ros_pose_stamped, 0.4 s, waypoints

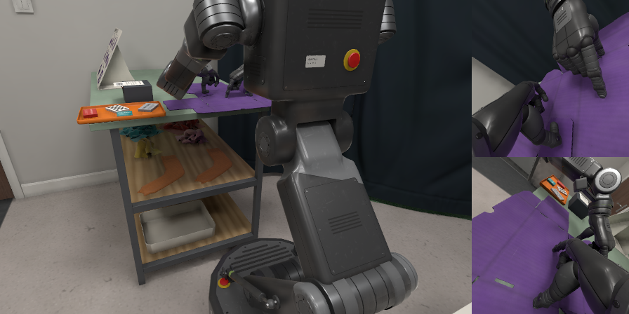R 565 -58 833, 1 1 -100, 6 100 1, 73, tips 15 -14 122, 15 105 124, 6 44 74, -10 40 66, -21 39 59. L 669 37 837, 24 -22 -95, -51 80 -31, 30, tips 16 -15 107, 16 -78 108, 6 -43 74, -10 -40 66, -21 -39 60. Base. Camera -610 444 1148, 83 -35 -44, -38 -93 2
right_pose: {position: {x: 0.5648, y: -0.0577, z: 0.8326}, orientation: {x: 0.030, y: 1.000, z: 0.004, w: 0.003}}
right_gripper: {position: 0.0730}
right_thumb: {thumb_x: 0.0152, thumb_y: -0.0139, thumb_z: 0.1220}
right_index: {index_x: 0.0154, index_y: 0.1046, index_z: 0.1236}
right_middle: {middle_x: 0.0061, middle_y: 0.0437, middle_z: 0.0741}
right_ring: {ring_x: -0.0097, ring_y: 0.0404, ring_z: 0.0658}
right_little: {little_x: -0.0214, little_y: 0.0391, little_z: 0.0595}
left_pose: {position: {x: 0.6691, y: 0.0367, z: 0.8373}, orientation: {x: -0.283, y: 0.945, z: -0.139, w: 0.084}}
left_gripper: {position: 0.0302}
left_thumb: {thumb_x: 0.0163, thumb_y: -0.0153, thumb_z: 0.1071}
left_index: {index_x: 0.0163, index_y: -0.0776, index_z: 0.1079}
left_middle: {middle_x: 0.0062, middle_y: -0.0434, middle_z: 0.0743}
left_ring: {ring_x: -0.0097, ring_y: -0.0404, ring_z: 0.0663}
left_little: {little_x: -0.0208, little_y: -0.0391, little_z: 0.0596}
base: {forward: 0.0000, left: 0.0000, turn_left: 0.000}

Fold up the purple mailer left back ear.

right_pose: {position: {x: 0.5637, y: -0.0602, z: 0.8211}, orientation: {x: 0.029, y: 1.000, z: -0.001, w: 0.000}}
right_gripper: {position: 0.0585}
right_thumb: {thumb_x: 0.0129, thumb_y: -0.0077, thumb_z: 0.1231}
right_index: {index_x: 0.0157, index_y: 0.0908, index_z: 0.1266}
right_middle: {middle_x: 0.0061, middle_y: 0.0438, middle_z: 0.0744}
right_ring: {ring_x: -0.0097, ring_y: 0.0405, ring_z: 0.0665}
right_little: {little_x: -0.0212, little_y: 0.0391, little_z: 0.0599}
left_pose: {position: {x: 0.6685, y: 0.0635, z: 0.8775}, orientation: {x: -0.283, y: 0.945, z: -0.139, w: 0.084}}
left_gripper: {position: 0.0285}
left_thumb: {thumb_x: 0.0157, thumb_y: -0.0166, thumb_z: 0.1061}
left_middle: {middle_x: 0.0062, middle_y: -0.0434, middle_z: 0.0744}
left_ring: {ring_x: -0.0098, ring_y: -0.0404, ring_z: 0.0665}
left_little: {little_x: -0.0211, little_y: -0.0392, little_z: 0.0592}
